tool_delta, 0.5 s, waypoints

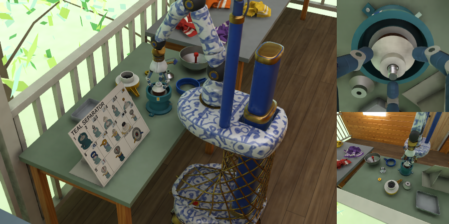R -42 1345 1854, 0 100 0, -19 0 -98, 59, tips 0 -38 147, 32 19 147, -33 19 147. Base. Camera 2242, 0 64 77, 100 -1 0

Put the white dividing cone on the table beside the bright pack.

R500500500500500500464t500520500i483491500m517490500 B500500500
